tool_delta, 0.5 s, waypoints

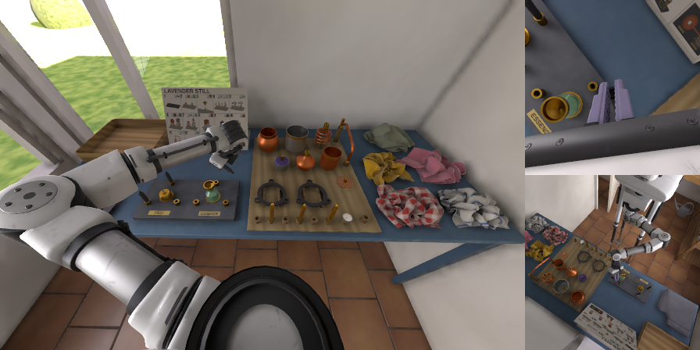R -165 469 500, -37 83 41, 45 -22 86, 9. Base. Camera 608, 0 74 68, 100 0 0

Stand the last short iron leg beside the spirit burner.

R556457516480541529491 B500500500
